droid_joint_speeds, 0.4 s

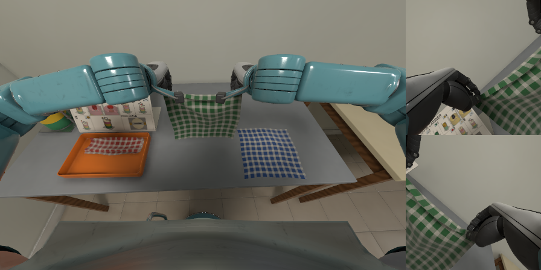R joints 91 37 -82 130 34 -96 86, 491 -106 331, 34 0 -94, 94 0 34, 0, tips 16 43 122, 21 57 125, 5 57 124. L joints 84 38 -74 131 31 -99 81, 490 115 334, 34 0 -94, -94 0 -34, 0, tips 18 -44 122, 23 -58 125, 5 -50 122. Torso joints 346. Base. Head 0 55. Camera 128 -2 611, 57 0 -82, 0 -100 0

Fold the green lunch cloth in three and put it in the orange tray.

[0.00, 0.00, 0.00, 0.00, 0.00, 0.00, 0.00, 1.00, 0.000, 0.000, 0.000, 0.000, 0.000, 0.000, 0.000, 0.000, 0.000, 0.00, 0.00, 0.00, 0.00, 0.00, 0.00, 0.00, 1.00, 0.000, 0.000, 0.000, 0.000, 0.000, 0.000, 0.000, 0.000, 0.000, 0.000, -0.037, 0.121, 0.000, 0.00, 0.00]
